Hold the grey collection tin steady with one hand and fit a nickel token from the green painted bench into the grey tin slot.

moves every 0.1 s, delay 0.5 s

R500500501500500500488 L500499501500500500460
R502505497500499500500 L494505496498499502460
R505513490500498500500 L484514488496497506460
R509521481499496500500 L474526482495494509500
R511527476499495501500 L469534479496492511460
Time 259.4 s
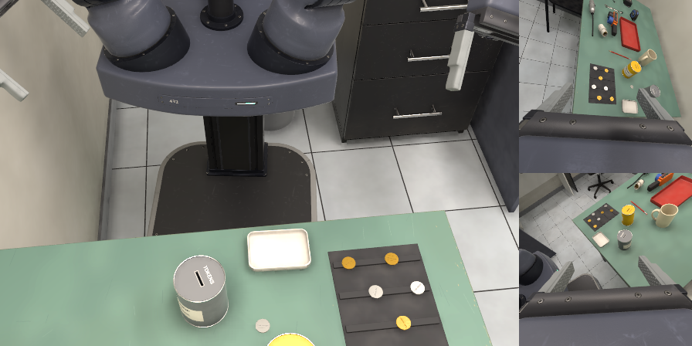C552 R433624387568567471453510412110e396568480 L571637383477562425406465499110e545566485

R512531475499494501500 L468539479500490510460
R513532474499494501500 L468540479505489508460
R513531474499494500500 L467538480509489505473
R513531475499493500500 L465535480512490503500
R513531476498493501500 L463530479515490502500
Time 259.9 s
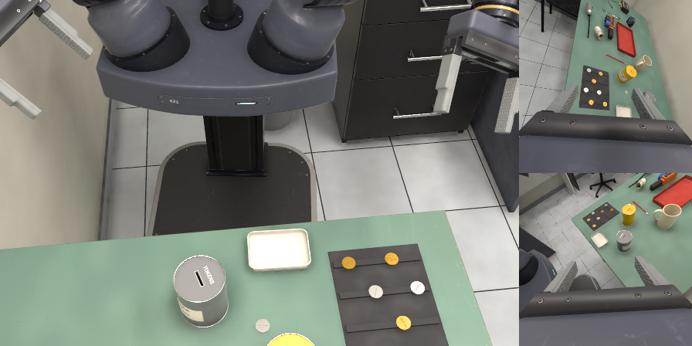C552 R435630381569567473456510411098e395568474 L564644377476556421410456496084e548566482

R514532476498493501500 L460526478517490501500e494504455
R515532476498493501500 L459521476518491499500e486505452
R515533476499492501500 L458517475518491498500
R515533476499491501500 L458516476519492499500
R516534477498491501500 L457514475519492499500
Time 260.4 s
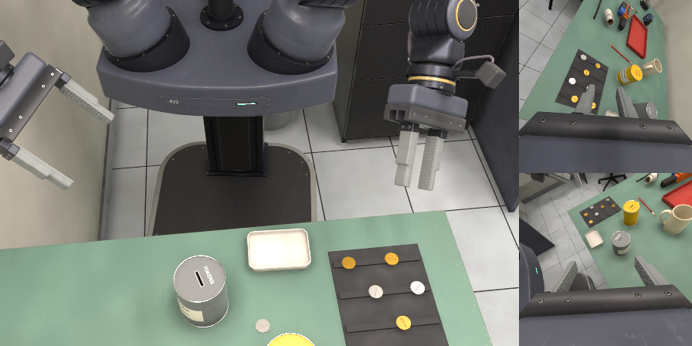C552 R442647367572567481468508406098e394572451 L546664365484564425418449473036e556568465

R517534479498490501500 L458514475519493499500
R518534480498489501500 L458514475518494499500
R518533482498488501500 L460516477518494499500
R518531485497488501500 L463519479519494499500
R517527490498488501500 L468523483518496500500
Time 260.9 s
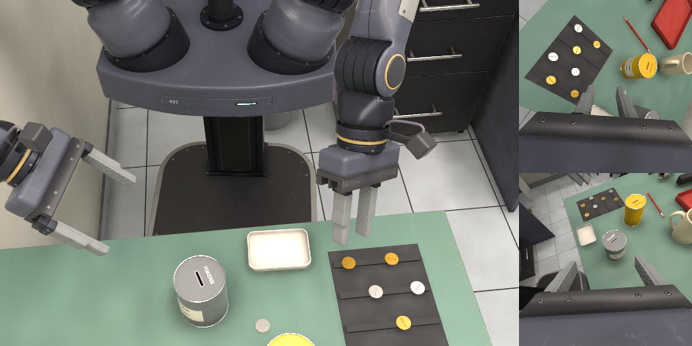C552 R450665354572568491482506402098e395582428 L525674352496585448424464446036e551572441

R515522494498489501500 L476526487516497501500e482542460
R512516498498491501500 L484526493513498501500e490540468
R509511501498492501500 L491525497511498501500e497536475
R506505502499495501500 L497518500507499501500e501525484
R503502502 L499509500
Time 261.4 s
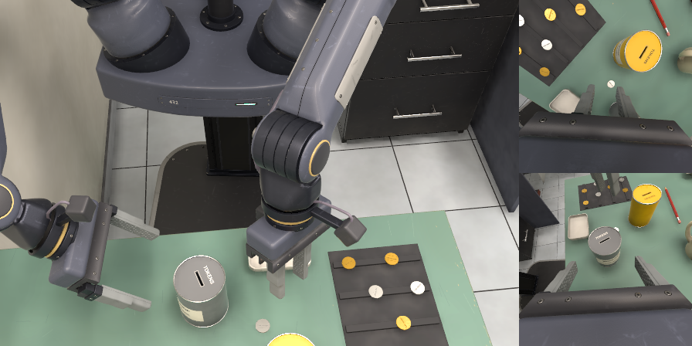C552 R459682344572569503503502400098e401599409 L504684339502598480431487429036e539587414

R500500501500499500500
hold
L500499501
hold
hold
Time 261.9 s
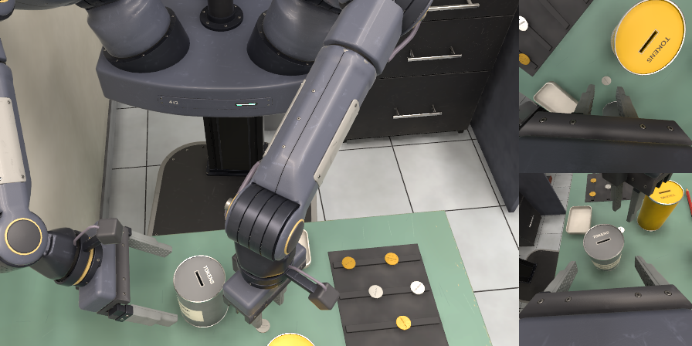C552 R465689343570571512517500401098e406607402 L498696336500600500433501425036e534605399

L501499501
R501498502 L501498501
hold
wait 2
R508508503 L500509501
R517517505 L500518500
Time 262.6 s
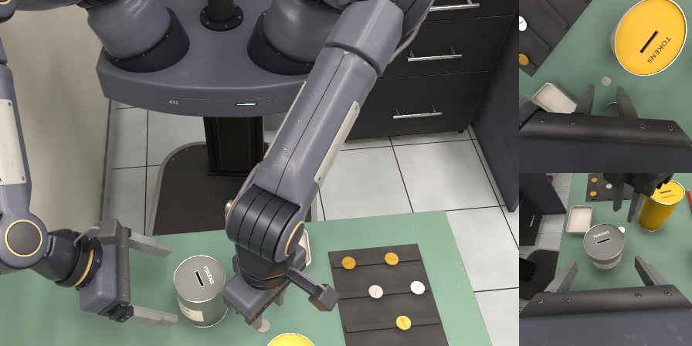C552 R464689343570571513518500402098e406608402 L498696336500600500433500426036e534605398

R523522506 L500524500
R522521505 L500522500
R520519504 L500520501
R515514503500500500470 L500516501
R509508503 L500511501
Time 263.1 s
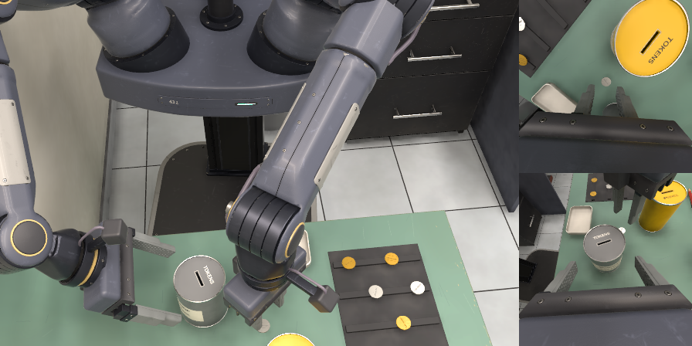C552 R467691344570571512518500402098e406608401 L498698336500600500433500426036e534606398

L500507501
L500503501
hold
hold
hold
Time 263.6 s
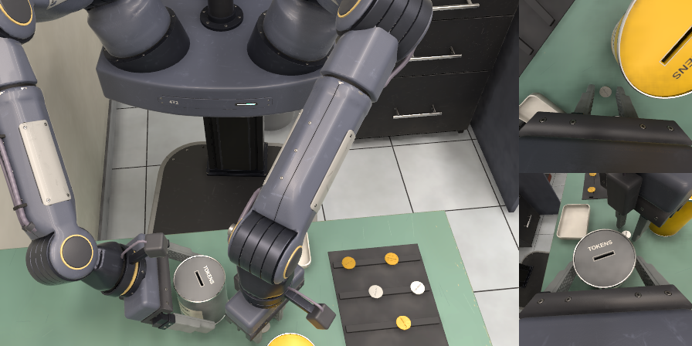C552 R476701346570571513518500402098e411613398 L498709335500600500433500426036e534611395

hold
hold
L500501501500500500464
hold
hold
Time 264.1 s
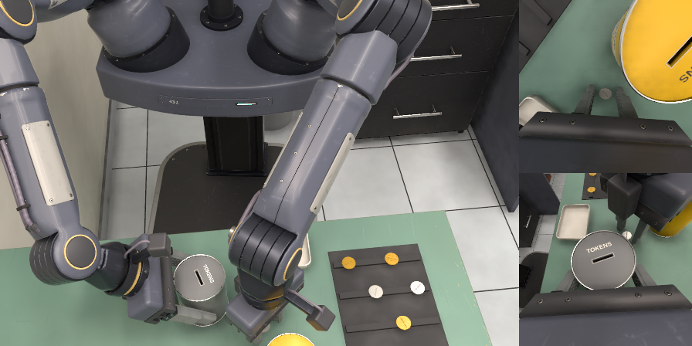C552 R477701346570570513518500402073e412613398 L498710335500600500433500425035e533612394

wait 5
L500493501497504501500
L500485500492507501500
L499477499488510502500
L497475499486512502500
L496474499486514502500
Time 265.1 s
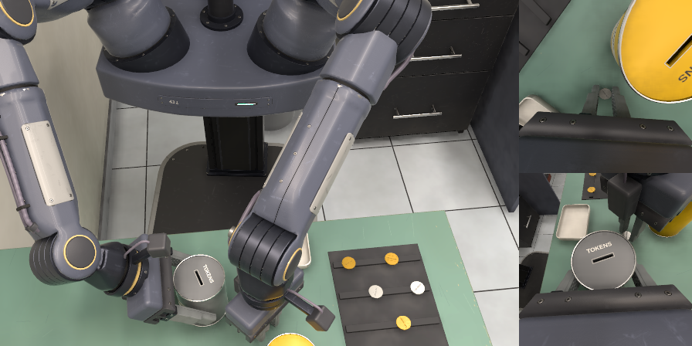C552 R477701346570570513518500402073e412613398 L498710335500600499433500425020e533612394

L495475500486514502500
L495477501486513502500
L494479501485513502500
L493481502485514502500
L492482503485514503500
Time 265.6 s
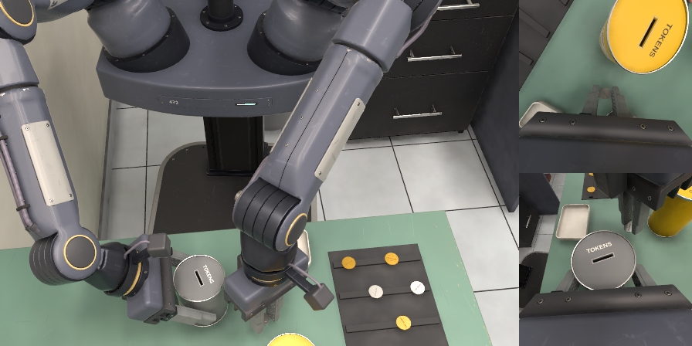C552 R477701346570571513518500402073e412613398 L497701335496598482422486438020e537604400

L492483503486513503500
L491484503486513502500
L491486503485513502500
L491487504485513502500
L491489504487512502500e477484512
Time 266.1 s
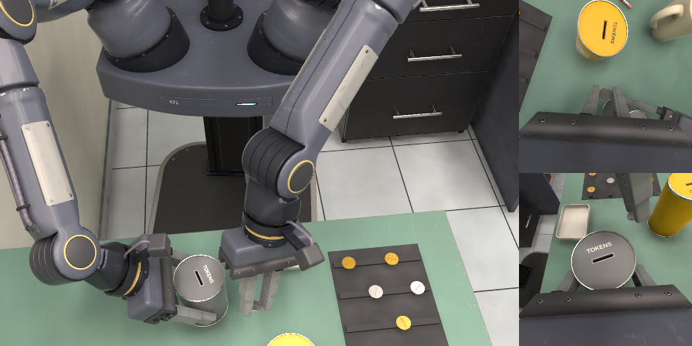C552 R477701346570571513518500402073e412613398 L494690335485590460411470465020e542593409

L491492505489511502500e461483512
L491493505490510502500e451485512
L491492505488511502500e454491509
L490491505486513501500
L491492504484513502500
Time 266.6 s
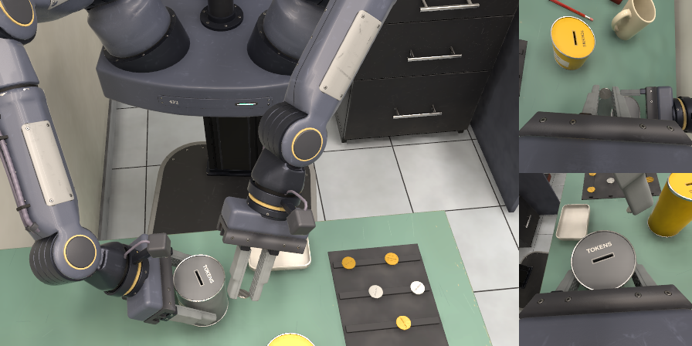C552 R477701346570571513518500402073e412613398 L489682336470577443408461496020e542585416

L491494505484513502500
L491496506485513502500
L490497506486513502500
L490498506485514502500
L491499506485514502500
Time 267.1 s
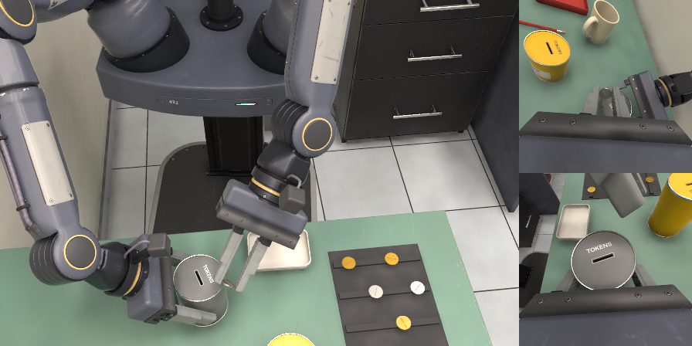C552 R477701346570571513518500402073e412614398 L484679339455563436411461524020e522578422

L492500506486514503500
L492501506486514503500
L493502506486514502500
L493503506485513502500
L494504506485513503500
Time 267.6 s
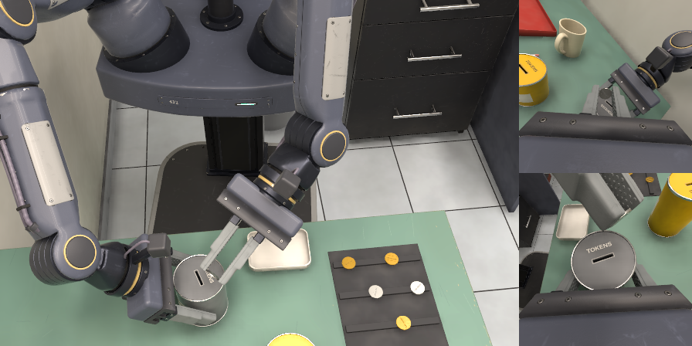C552 R477701346570570513518500402073e412614398 L479677341438543435422469554020e517582418

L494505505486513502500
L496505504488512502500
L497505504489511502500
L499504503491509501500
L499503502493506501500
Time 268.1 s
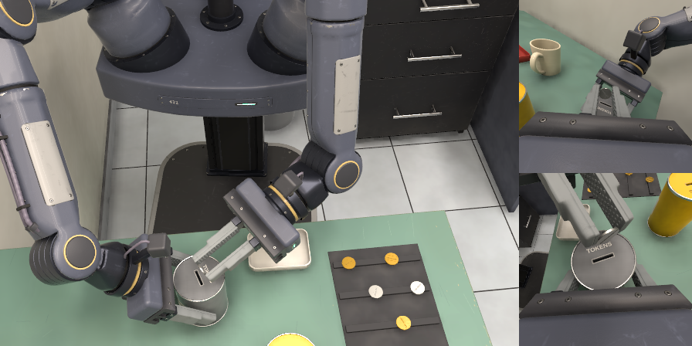C552 R477701346570571513518500402073e412613398 L475678344421524443439484578020e519591409

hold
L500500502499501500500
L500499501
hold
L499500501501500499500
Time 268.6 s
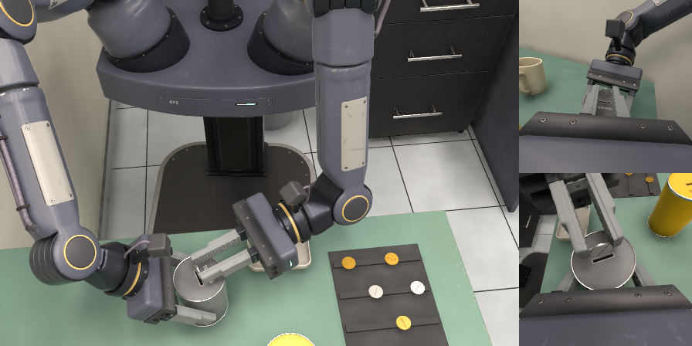C552 R477701346570571513518500402073e412613398 L474681345411511456456499590020e521601400

L499501501503500495500e492495504
L499502500504500492500
L499503500504501491500
L499503500503501493500
L500503500502500496500
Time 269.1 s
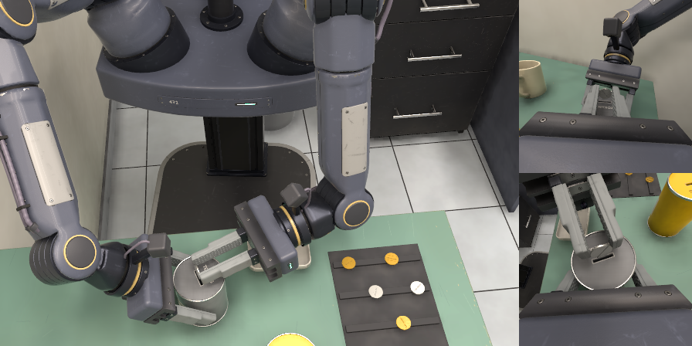C552 R477701346570571513518500402073e412613398 L474682346410510457457500590020e521602399

L500503501
L500503501
L499503501
hold
R500499501 L500499501
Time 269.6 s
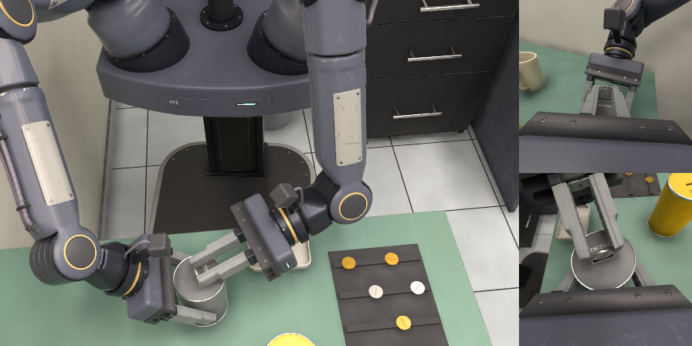C552 R477701346570571513518500402073e412613398 L473683345412524459458500591020e517599402

hold
hold
hold
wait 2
L500499501500500500511
hold
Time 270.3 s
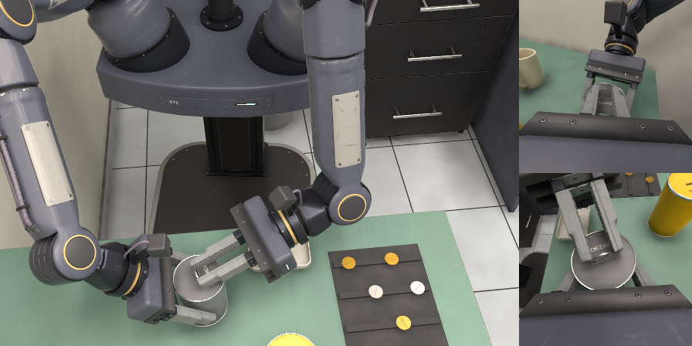C552 R477701346570571513518500402073e412613398 L473685345412524459458500591020e517599402

hold
hold
hold
hold
R500499501500500500525
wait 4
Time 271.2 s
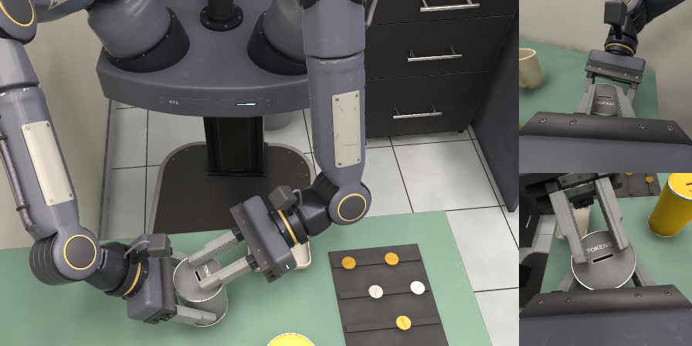C552 R477701346570571513518500402073e412613398 L473685345412524459458500591031e517599402

hold
R498497501 L500497501500500499500
R489488499 L503487503501500496500
R478478497 L508476505503500493500
R469469495 L517469509505500489500
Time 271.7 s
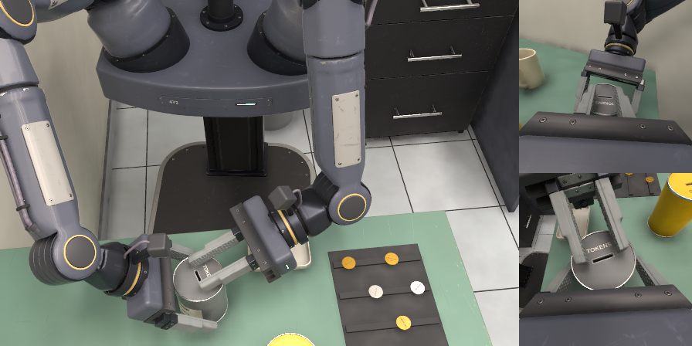C552 R477701346570571513518500402098e412613398 L473685345412524459458500591031e517599402

R466466495 L524468513506499486500
R469467496 L528472514506499487500e504467536
R472471497 L529477514505499489500e505475530
R477477497 L526484512504500492500e505483522
R483482498 L521488510503500494500
R491490500 L511494506
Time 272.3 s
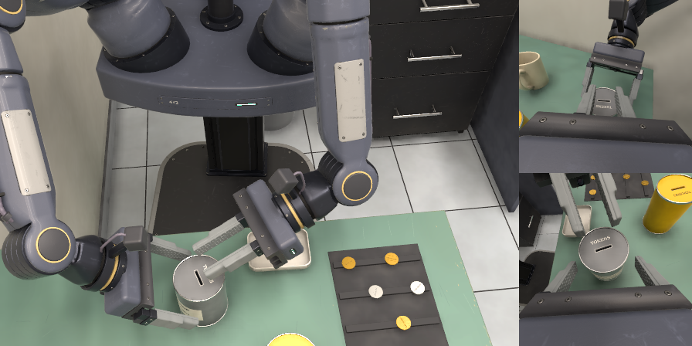C552 R469693344570571513518500402098e408609400 L477676347415534461458500591031e518589410

hold
hold
hold
hold
hold
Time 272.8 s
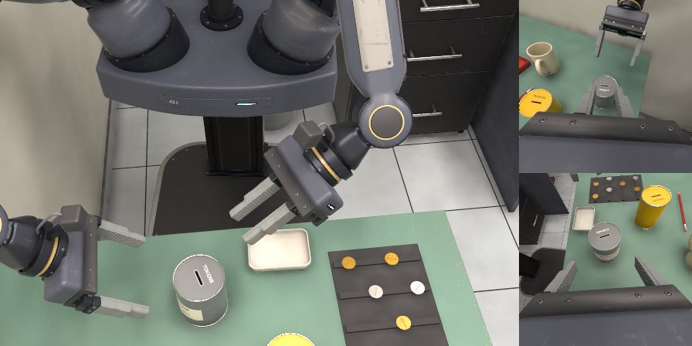C552 R455680342570571513518500402098e403604405 L490666353423552463457500590031e521576425

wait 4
L499499502
hold
L500499501
hold
hold
hold
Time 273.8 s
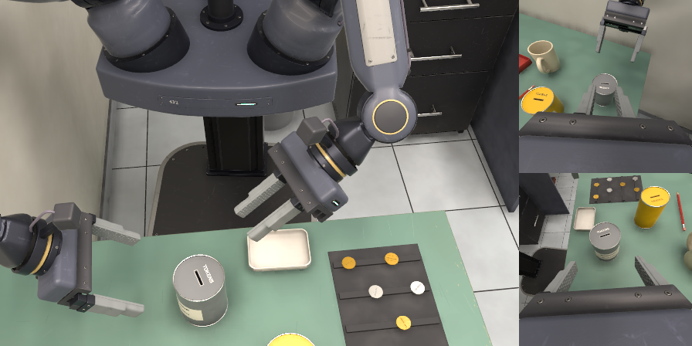C552 R455679342570571513518500402098e402604405 L491666354423553463457500590031e521576426

hold
hold
hold
hold
hold
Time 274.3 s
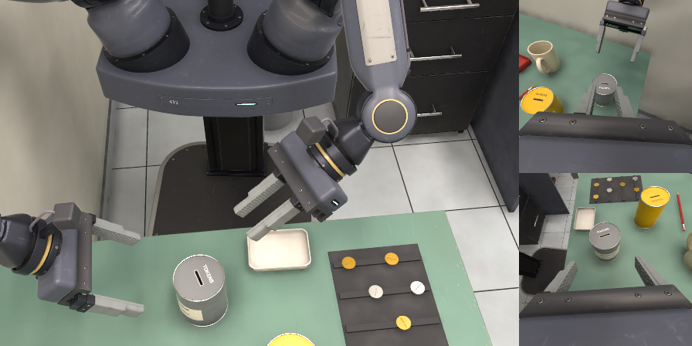C552 R455679342570571513518500402098e402604405 L491665354423553463457500590031e521576426

hold
hold
hold
hold
hold
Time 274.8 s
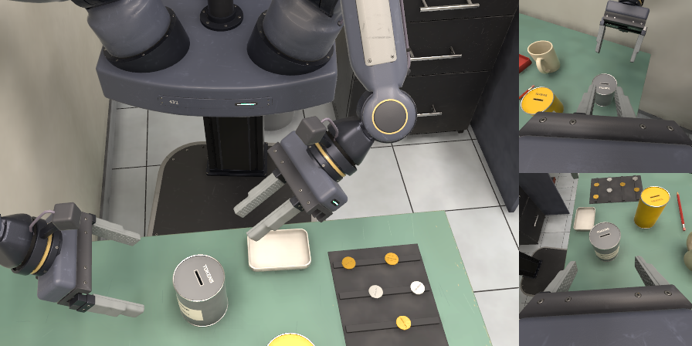C552 R455679342570571513518500402098e402604405 L491665354423553463457500590031e521576426

done
